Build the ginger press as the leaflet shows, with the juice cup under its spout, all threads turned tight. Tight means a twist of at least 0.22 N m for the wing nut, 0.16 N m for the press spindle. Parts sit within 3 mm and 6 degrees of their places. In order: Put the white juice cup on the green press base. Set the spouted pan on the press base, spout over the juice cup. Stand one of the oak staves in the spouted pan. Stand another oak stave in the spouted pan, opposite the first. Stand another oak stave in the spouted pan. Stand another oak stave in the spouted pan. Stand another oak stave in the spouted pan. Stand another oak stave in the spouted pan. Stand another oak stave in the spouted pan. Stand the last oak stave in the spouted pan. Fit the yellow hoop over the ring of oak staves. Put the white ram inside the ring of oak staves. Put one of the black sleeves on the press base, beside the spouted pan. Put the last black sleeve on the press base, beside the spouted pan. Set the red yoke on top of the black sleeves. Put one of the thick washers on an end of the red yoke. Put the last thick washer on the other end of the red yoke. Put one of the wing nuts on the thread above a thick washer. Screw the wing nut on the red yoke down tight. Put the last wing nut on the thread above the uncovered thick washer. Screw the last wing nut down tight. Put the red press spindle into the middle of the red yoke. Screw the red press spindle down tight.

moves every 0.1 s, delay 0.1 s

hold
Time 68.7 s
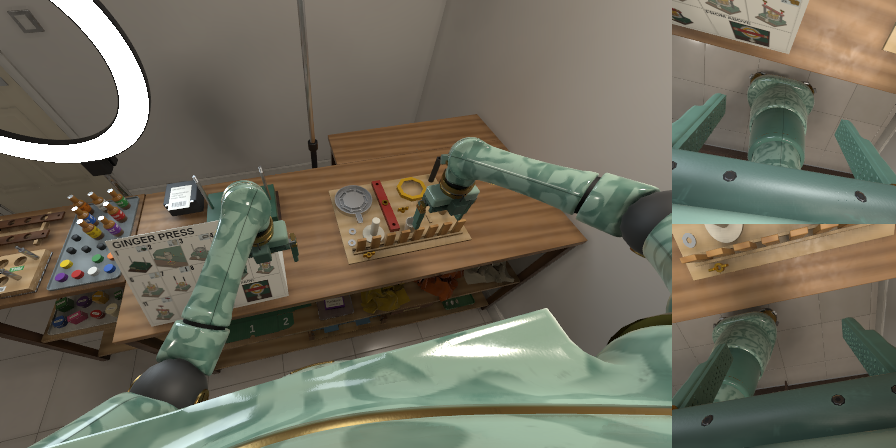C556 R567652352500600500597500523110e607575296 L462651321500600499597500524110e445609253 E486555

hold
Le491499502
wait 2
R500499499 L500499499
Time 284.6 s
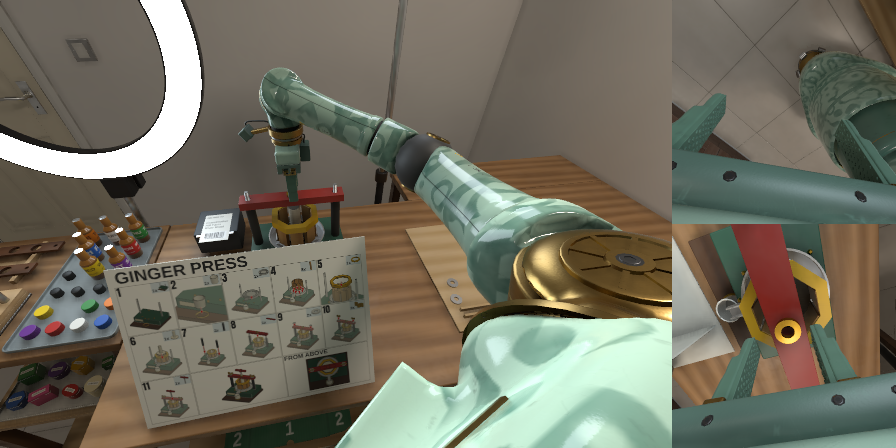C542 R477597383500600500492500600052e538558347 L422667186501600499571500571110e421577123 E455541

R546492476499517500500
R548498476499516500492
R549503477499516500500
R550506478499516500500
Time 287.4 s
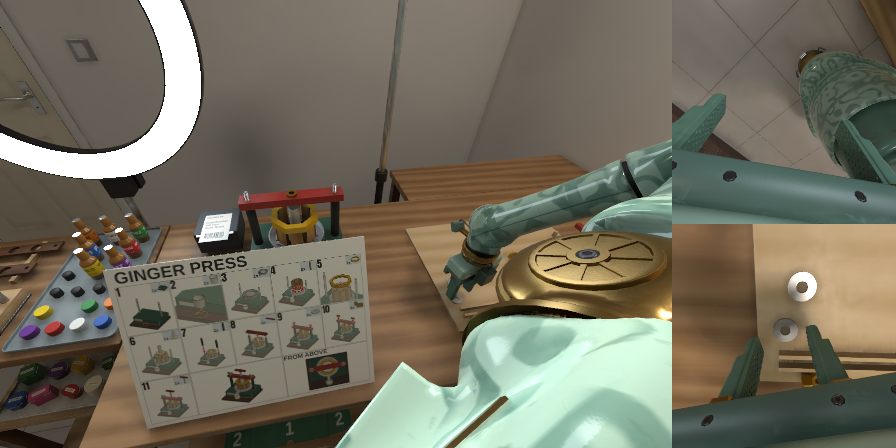C542 R574646345500600500591500541044e608535312 L422667186501600499571500571110e421576123 E455541

R501514500
R501511500
R500506500
hold
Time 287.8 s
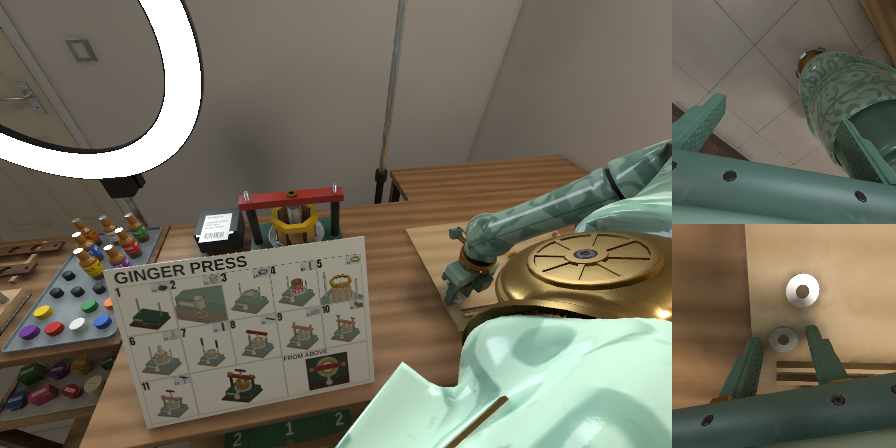C542 R575651345500600500591499541044e606538315 L422667186501600499571500571110e421576123 E455541

R500500500
R500500500500501500460
R500500500500501500460
R500500500500500500460
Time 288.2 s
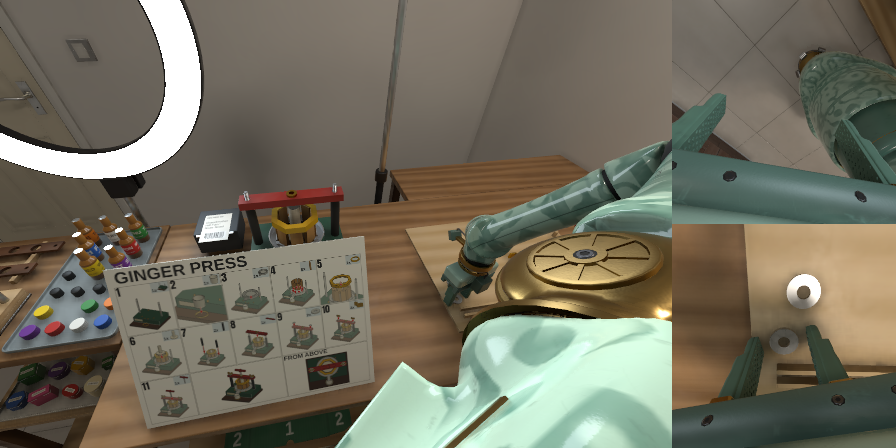C542 R575652345500600500591499541042e606538316 L422667186501600499571500571110e421576123 E455541

R500500500500500500490
R500500500500500500490
R500500500500500500490
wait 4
R500496500
R498490501
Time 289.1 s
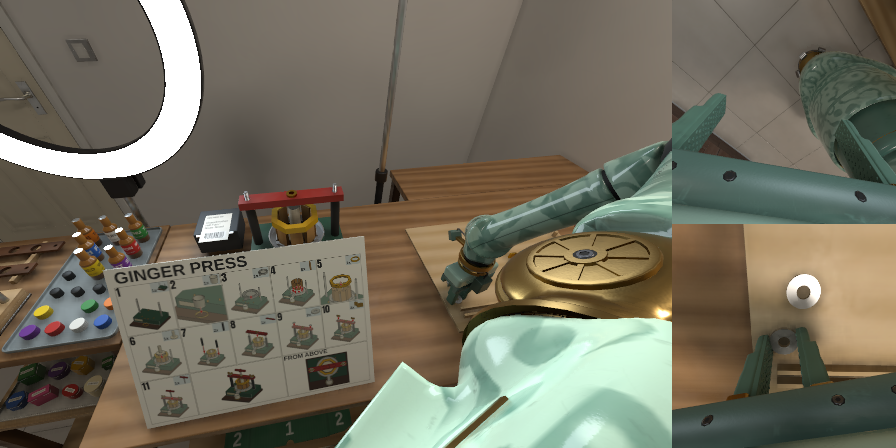C542 R575652345500600500591499541025e606538316 L422667186501600499571500571110e421576123 E455541

R490482506
R481475511
R473470516
R468467520
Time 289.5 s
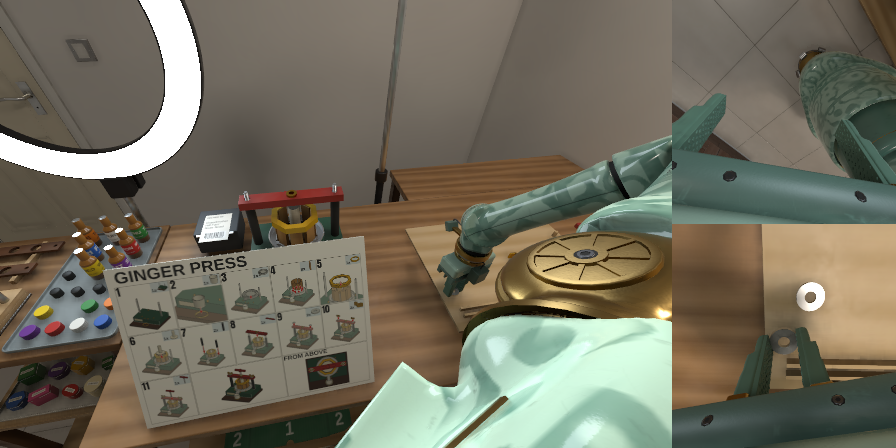C542 R571645348500600501591499541025e607536314 L422667186500600499571500571110e420576123 E455541

R466467521
R466467521
R465467522
R465468522
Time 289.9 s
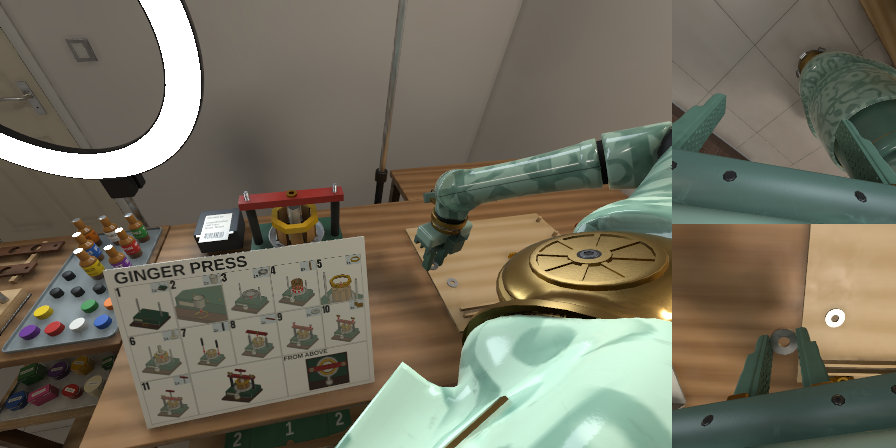C542 R556630357501600500591499541025e605537318 L422667186501600499571500571110e421576123 E455541

R465468522
R465468522
R465469522
R465469522
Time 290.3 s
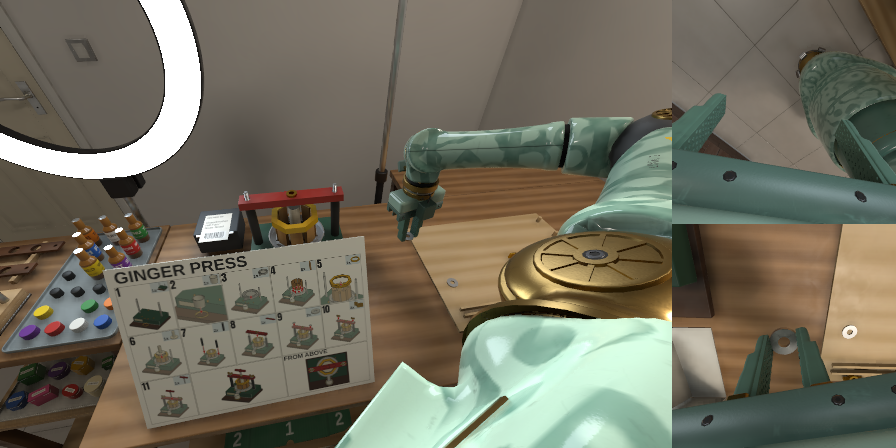C542 R541616366500600500591500541025e598542325 L422667186501600499571500571110e421576123 E455541

R464470523
R464471523e468508523
R463471523
R462472522
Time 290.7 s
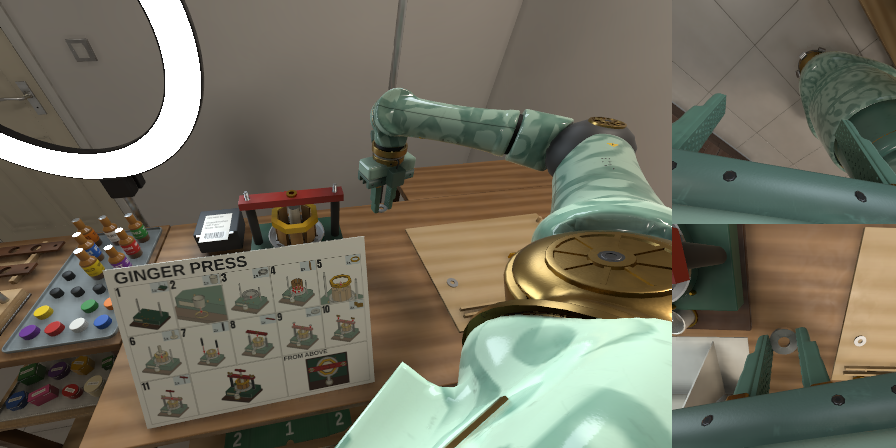C542 R525603376500600500591500541025e585548336 L422667186501600499571500571110e421576123 E455541

R461476522500500500500
R460478522
R463484519
R469491516
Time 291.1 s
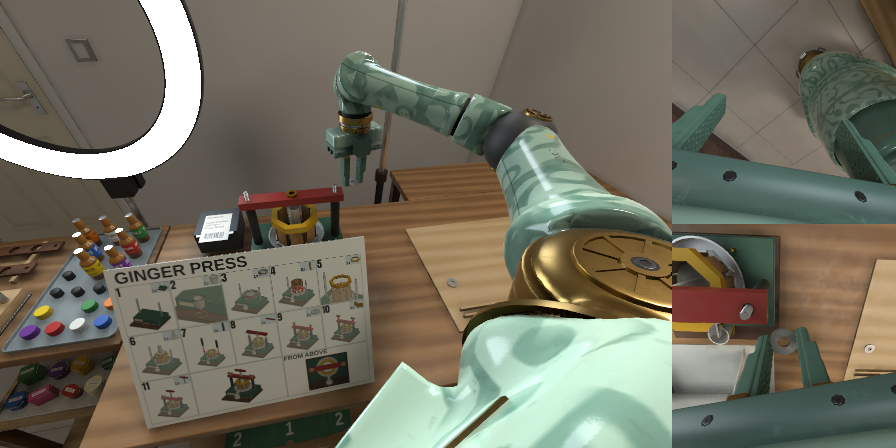C542 R508591387500600499591500541025e566548345 L422667186500600499571500571110e421577123 E455541

R481499510
R491504504
R498507501
R501507500
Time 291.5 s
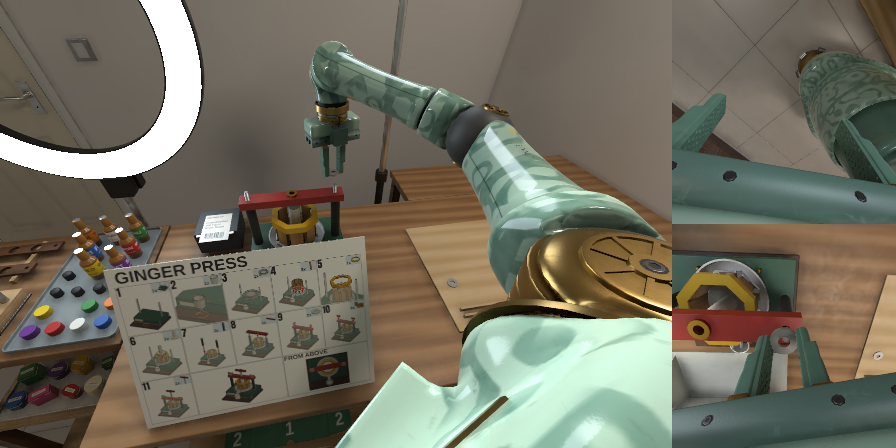C542 R498590391501600500591500541025e555548347 L422667186501600499571500571110e421577123 E455541

R501504500
hold
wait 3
R501500499
R501501497
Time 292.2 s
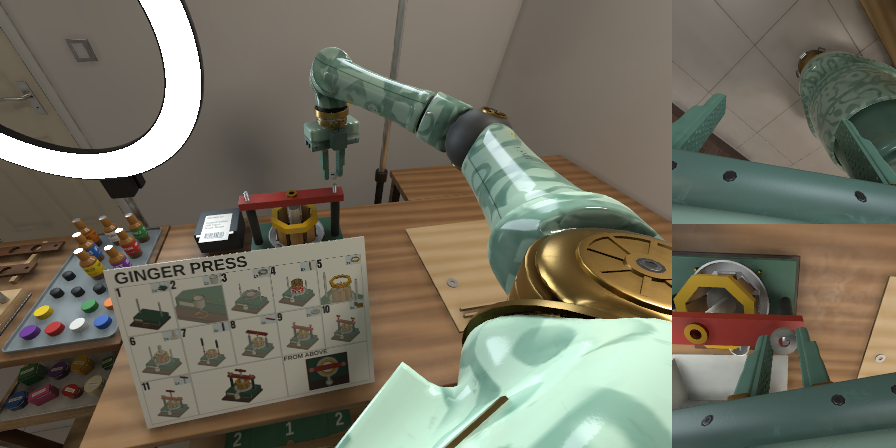C542 R498592391500600500591500541025e555549347 L422667186501600499571500571110e421577123 E455541

R502502496500500501500
R502503496
R502502495
R502502495
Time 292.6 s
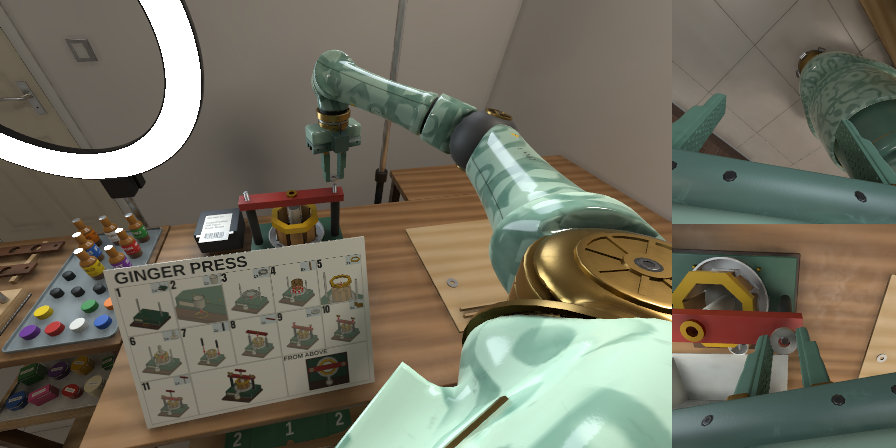C542 R499593390500600500591500541025e557549347 L422667186501600499571500571110e421577123 E455541

R502503496
R501504498
R500505499
R500505500
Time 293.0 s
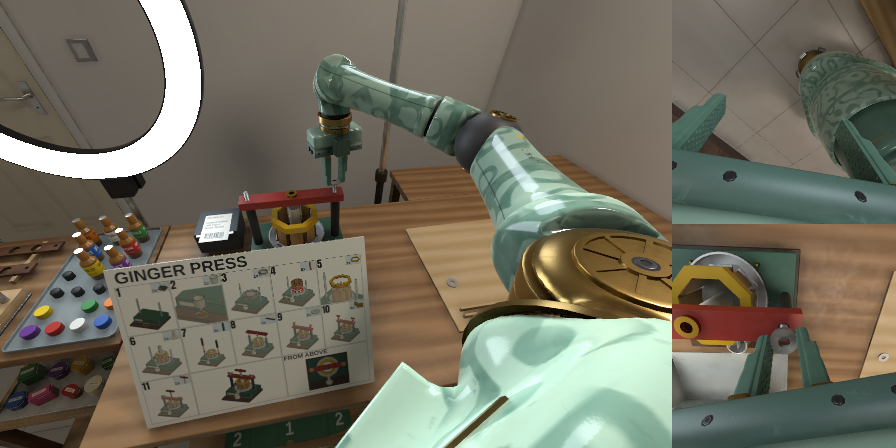C542 R500594389500600500591500541025e558550347 L422667186501600499571500571110e421577123 E455541

R500505500
R500505499
R500505499
R500505500
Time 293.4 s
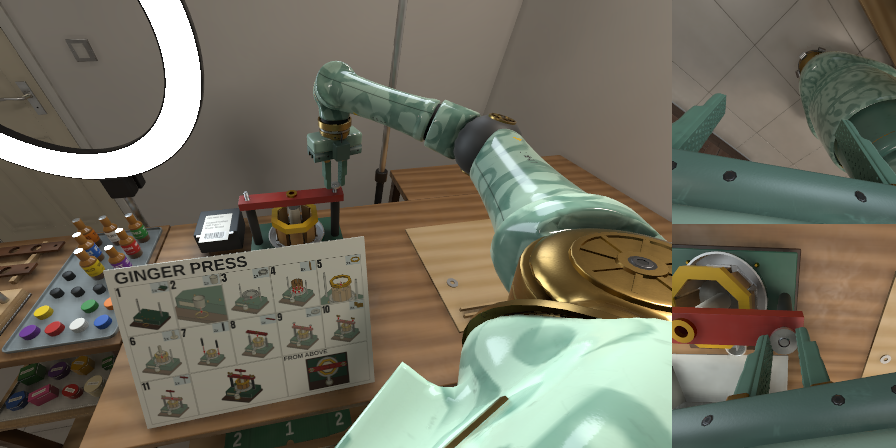C542 R500597388500600500591500541025e558551346 L422667186501600499571500571110e421577123 E455541

R500505500
R500505500
R501504500
R500504500
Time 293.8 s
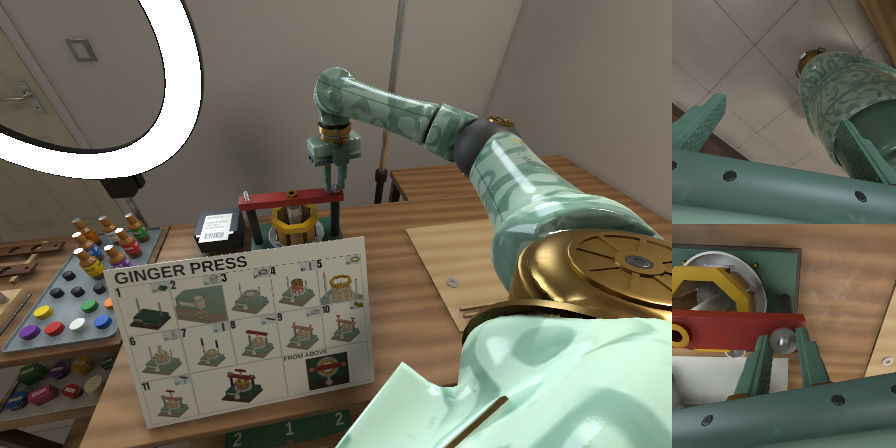C542 R500599388500600500591500541025e559552346 L422667186501600499571500571110e421577123 E455541

R500503499
hold
hold
hold
